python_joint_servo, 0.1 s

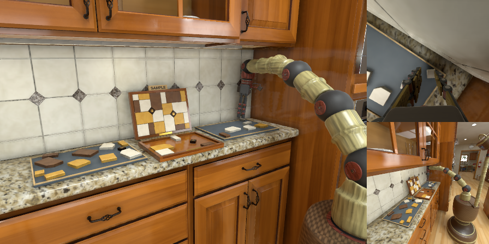R joints 38 45 8 39 5 85 -53, 672 -476 55, 10 3 -99, 25 -97 -1, 36. Torso joints 28. Base. Camera 39 847 351, 62 -75 -23, -77 -63 -2
arm.servo_j([0.670, 0.781, 0.136, 0.680, 0.089, 1.477, -0.924])
arm.gripper.move(0.036)
torso.move(0.028)
base.move(0.000, 0.000, 0.000)

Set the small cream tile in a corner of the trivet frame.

arm.servo_j([0.684, 0.820, 0.117, 0.640, 0.087, 1.494, -0.955])
